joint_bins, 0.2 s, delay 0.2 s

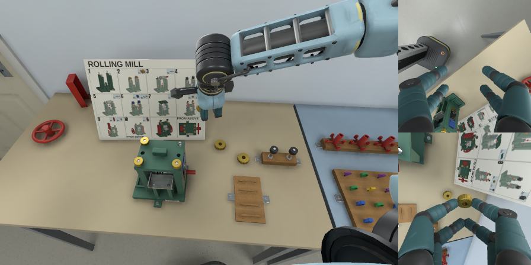R joints 122 38 -123 114 -98 68 -98, 512 -157 1093, 41 -11 -91, 90 -9 42, 18, tips 18 -16 130, 19 17 131, -19 5 127, -19 -6 127. L joints 117 99 -101 125 -84 105 58, 335 399 1128, -1 -1 -100, 87 50 -1, 56, tips 19 36 131, 19 -36 131, -19 -36 131, -19 36 131. Torso joints 792. Base. Camera 126 -20 1486, 60 -17 -78, -28 -96 0

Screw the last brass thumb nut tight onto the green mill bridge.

129 113 131 128 133 132 82 7 128 128 128 128 128 128 128 128 128 128 128 128 128 128 128 128 128 128 128 129 128 128 128 128 128 128 128 128 128 128 128 128 128 128 128 128
